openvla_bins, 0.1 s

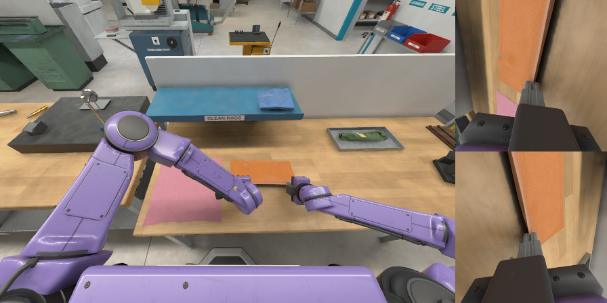R 270 143 657, 2 1 100, 1 -100 1, 2. L 60 139 659, 2 1 100, -2 100 -1, 2. Base. Head 0 52. Camera 633, 0 -62 -79

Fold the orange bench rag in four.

128 128 128 128 128 128 10 128 128 128 128 128 128 9 128 128 128 128 128
